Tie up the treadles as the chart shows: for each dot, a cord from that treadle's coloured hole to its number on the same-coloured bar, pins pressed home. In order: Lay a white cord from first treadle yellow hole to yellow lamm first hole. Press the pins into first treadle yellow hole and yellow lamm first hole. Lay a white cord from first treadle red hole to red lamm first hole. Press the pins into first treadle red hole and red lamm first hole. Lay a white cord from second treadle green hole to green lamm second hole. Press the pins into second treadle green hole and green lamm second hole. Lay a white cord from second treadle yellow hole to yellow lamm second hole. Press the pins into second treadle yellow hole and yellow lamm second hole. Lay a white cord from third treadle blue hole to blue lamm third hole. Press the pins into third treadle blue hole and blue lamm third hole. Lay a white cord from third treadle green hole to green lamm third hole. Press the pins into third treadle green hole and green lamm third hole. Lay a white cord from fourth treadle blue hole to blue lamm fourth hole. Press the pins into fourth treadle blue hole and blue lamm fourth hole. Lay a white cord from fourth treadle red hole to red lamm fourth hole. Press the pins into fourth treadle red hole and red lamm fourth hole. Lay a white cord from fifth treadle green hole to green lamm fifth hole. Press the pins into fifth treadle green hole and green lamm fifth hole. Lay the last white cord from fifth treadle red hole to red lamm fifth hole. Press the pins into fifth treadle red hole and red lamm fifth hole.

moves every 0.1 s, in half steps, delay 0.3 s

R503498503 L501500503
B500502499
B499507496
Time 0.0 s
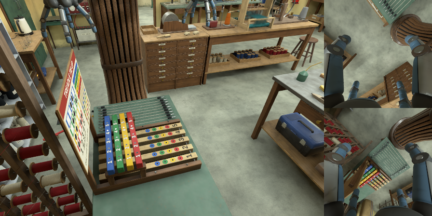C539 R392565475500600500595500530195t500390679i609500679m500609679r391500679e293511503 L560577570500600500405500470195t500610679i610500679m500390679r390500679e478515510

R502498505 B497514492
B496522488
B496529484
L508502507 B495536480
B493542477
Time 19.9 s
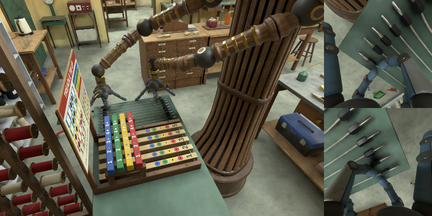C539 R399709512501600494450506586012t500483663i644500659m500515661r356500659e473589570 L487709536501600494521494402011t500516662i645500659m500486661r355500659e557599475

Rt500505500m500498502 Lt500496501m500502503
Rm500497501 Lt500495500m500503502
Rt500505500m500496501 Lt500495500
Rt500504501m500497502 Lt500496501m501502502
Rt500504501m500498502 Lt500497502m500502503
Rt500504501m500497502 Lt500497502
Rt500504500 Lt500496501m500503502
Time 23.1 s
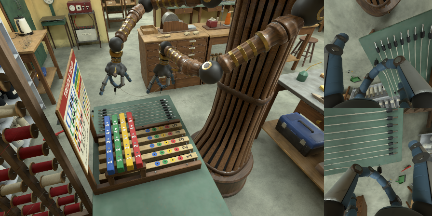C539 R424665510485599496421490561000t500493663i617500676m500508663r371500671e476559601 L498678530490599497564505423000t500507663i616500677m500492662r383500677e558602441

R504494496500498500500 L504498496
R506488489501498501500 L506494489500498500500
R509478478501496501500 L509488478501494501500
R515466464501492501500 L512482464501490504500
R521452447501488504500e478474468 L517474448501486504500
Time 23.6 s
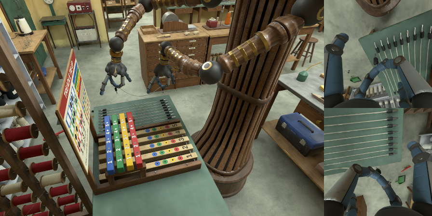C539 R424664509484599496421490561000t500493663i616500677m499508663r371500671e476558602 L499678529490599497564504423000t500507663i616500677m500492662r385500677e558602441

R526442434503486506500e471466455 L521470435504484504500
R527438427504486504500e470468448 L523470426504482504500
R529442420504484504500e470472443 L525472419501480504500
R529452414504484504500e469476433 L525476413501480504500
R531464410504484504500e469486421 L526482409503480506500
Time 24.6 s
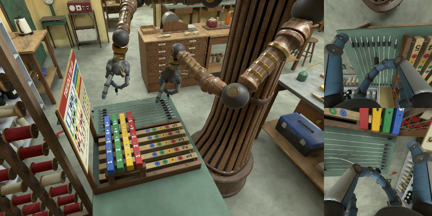C539 R436643471477597497410480538000t500493663i616500677m499508663r371500671e463546576 L509667491481598500584516448000t500507663i616500677m500492662r385500677e577611407

R531494399503484506500e493504399 L528498396501480504500e579510441
R532494400503482506500e497506398 L529500397503480503500e581508445
R532494400503482506500e503504398 L528498396504480504500e582504450
R532494400503484506500e507504397 L528498396503480506500e585502455
R531494399503484506500e512506397 L528498396501480504500e584500461
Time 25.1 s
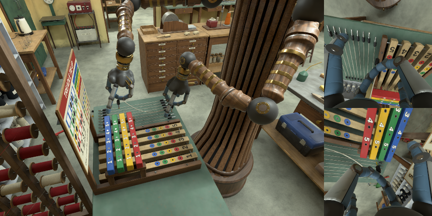C539 R443642443474596496406476523000t500493663i616500677m499508663r371500671e459546549 L516666462476597498591522466000t500507663i616500677m500492662r385500677e599615388

R531494399501484507500e518506397 L529498397501480504500e583498465
R532496400501484507500e522506399 L528498399503478506500e583496468
R532494400503484506500e528506402 L528498396503478506500
R531494399503482506500e534508402 L527498397504480504500
R529496403501482507500e536506408 L524500400504480504500
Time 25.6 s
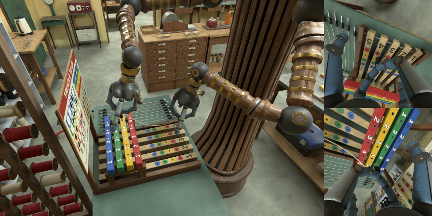C539 R451641414470595495405470507000t500493663i616500677m499508663r371500671e461546521 L523666433471596496595528485000t500507663i616500677m500492662r385500677e624616376

R529498409500484506500e539506413 L516504407501480504500
R527504421501484504500e540510420 L501512417501480504500
R524512438503484506500e537514437 L482520426503480506500
R521520455501484507500e531518448 L465530443503480506500
R519522471500484506500 L453534456503482506500
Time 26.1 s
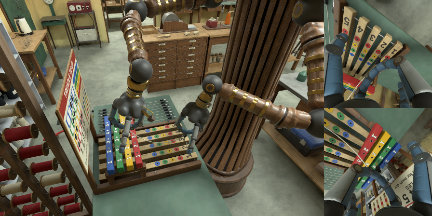C539 R459640387467594493406466491000t500493663i616500677m499508663r371500671e470547495 L528667404467594494594533505000t500507663i616500677m500492662r385500677e646615371

R515522483500488503500 L453530471501486504500
R510518493500492503500 L461524482498488504500
R509510497500494503500 L473516492498492504500
R506502500 L486508497
hold
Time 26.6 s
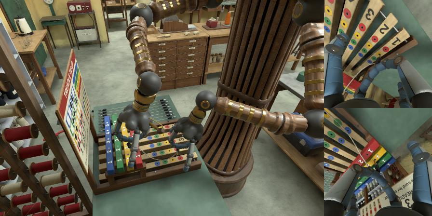C539 R464646376464593491410463478000t500493663i616500677m499508663r371500671e478551483 L518675390465593491591536521000t500507663i616500677m500492662r385500677e644618373

R501500501
L498498504
hold
hold
hold
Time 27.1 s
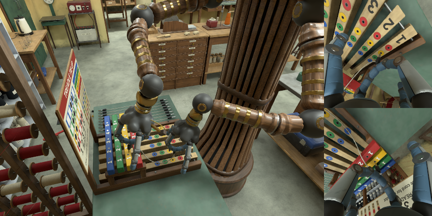C539 R465648376463593490411462476000t500493663i616500677m499508663r371500671e478552482 L515677389464593490590537523000t500507663i616500677m500492662r385500677e642619375

R500498506
R498498507 L500498506
hold
hold
hold
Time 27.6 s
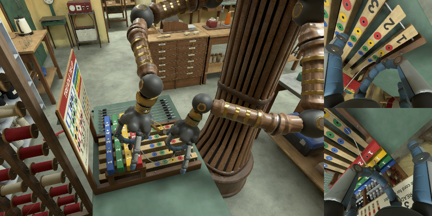C539 R465648376463593490411462476000t500493663i616500677m499508663r371500671e478552482 L514677389464593490590537523000t500507663i616500677m500492662r385500677e642619375

hold
hold
hold
hold
hold
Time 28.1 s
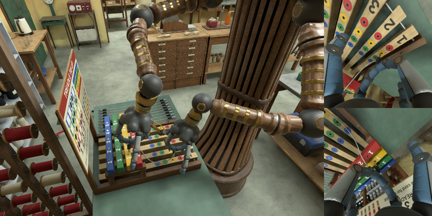C539 R464648376464593490411462476000t500493663i616500677m499508663r371500671e478552483 L514677389464593490590537523000t500507663i616500677m500492662r385500677e642619375

hold
hold
hold
hold
hold
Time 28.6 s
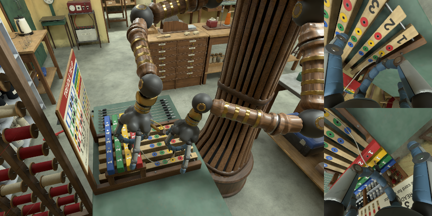C539 R464648376464593490411462476000t500493663i616500677m499508663r371500671e478552483 L514677389464593490590537523000t500507663i616500677m500492662r385500677e642619375

hold
hold
hold
hold
hold
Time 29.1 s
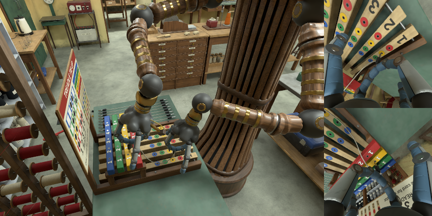C539 R464648376464593490411462476000t500493663i616500677m499508663r371500671e478552483 L514677389464593490590537523000t500507663i616500677m500492662r385500677e642619375

hold
hold
hold
hold
hold
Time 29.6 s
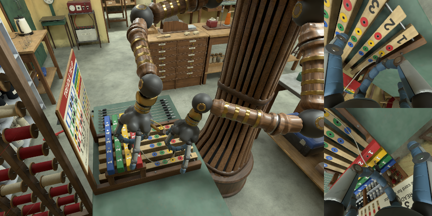C539 R464648376464593490411462476000t500493663i616500677m499508663r371500671e478552483 L514677389464593490590537523000t500507663i616500677m500492662r385500677e642619375

hold
hold
hold
hold
hold
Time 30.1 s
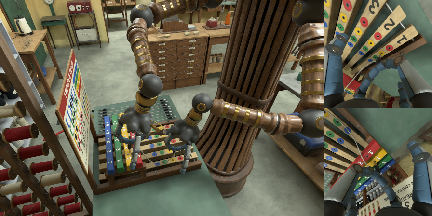C539 R464648376464593490411462476000t500493663i616500677m499508663r371500671e478552483 L514677389464593490590537523000t500507663i616500677m500492662r385500677e642619375

hold
hold
hold
hold
hold
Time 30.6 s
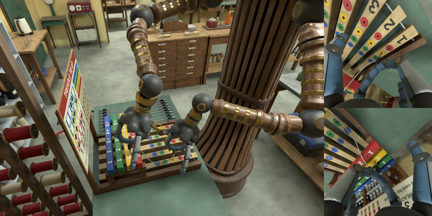C539 R464648376464593490411462476000t500493663i616500677m499508663r371500671e478552483 L514677389464593490590537523000t500507663i616500677m500492662r385500677e642619375

hold
hold
hold
hold
hold
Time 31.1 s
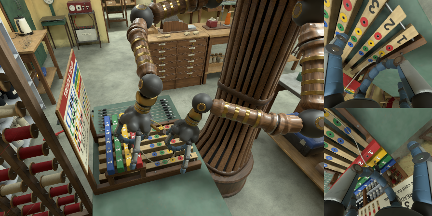C539 R464648376464593490411462476000t500493663i616500677m499508663r371500671e478552483 L514677389464593490590537523000t500507663i616500677m500492662r385500677e642619375

R499500501 L500502500
R496504501 L497506497
R491508503 L496508496
R490510504 L496508496
R490510504 L496510496
